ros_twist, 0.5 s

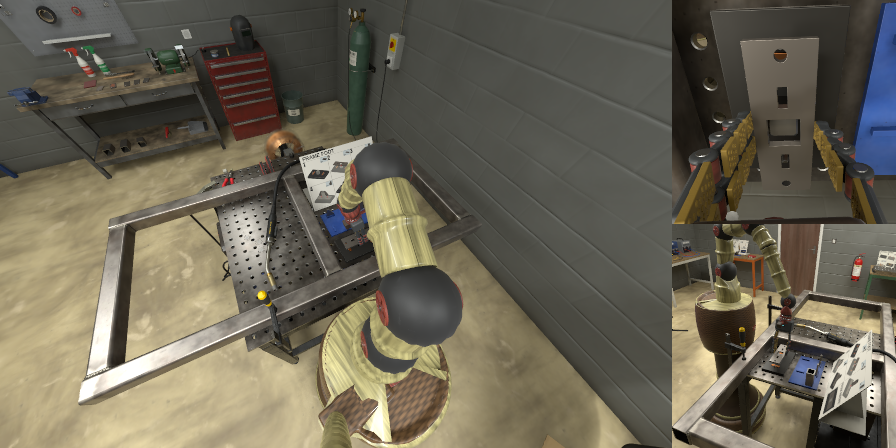R 441 -278 86, -7 -24 -97, 99 -16 -3, 57. Base. Camera 37 146 976, 48 -34 -81, -58 -81 0

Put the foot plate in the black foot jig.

twist: {linear: {x: -0.001, y: -0.001, z: -0.052}, angular: {x: 0.00, y: 0.01, z: 0.00}}
gripper: {position: 0.045}
cmd_vel: {linear: {x: 0.000, y: 0.000}, angular: {z: 0.000}}
